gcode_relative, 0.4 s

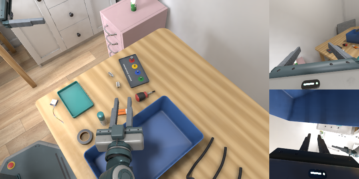R 615 -109 170, 51 81 -29, -86 50 -10, 32. L 532 376 261, 93 -37 -7, -37 -91 -17, 128. Camera 513 -372 755, 24 43 -87, 85 -52 -2

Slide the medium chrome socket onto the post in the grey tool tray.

T1 G91 G1 X14.3 Y68.0 Z-25.5 A-5.2 B3.4 C14.0 S31.5
T2 G91 G1 X0.0 Y-0.1 Z0.0
